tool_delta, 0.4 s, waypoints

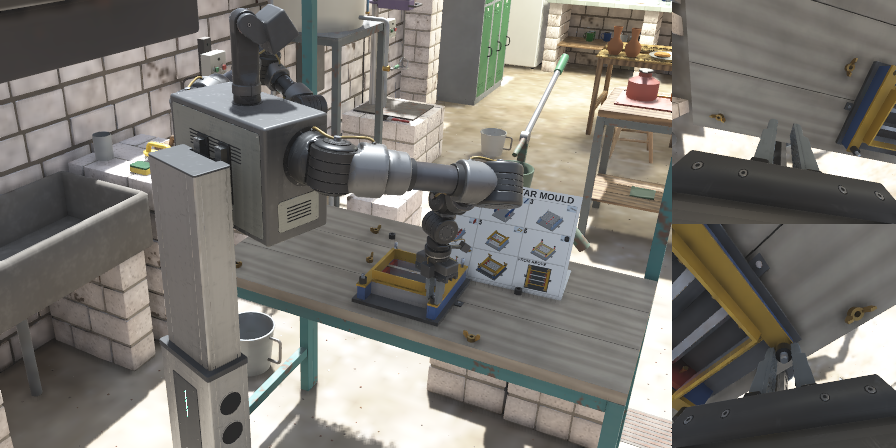R 272 998 1631, 0 100 0, 63 0 -78, 21. L -77 860 1935, 0 100 0, 88 0 -48, 20. Base. Camera 1933, 0 43 90, 100 -1 0

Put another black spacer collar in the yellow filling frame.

R500500501501500499515 L500500500500499501500 B500500500
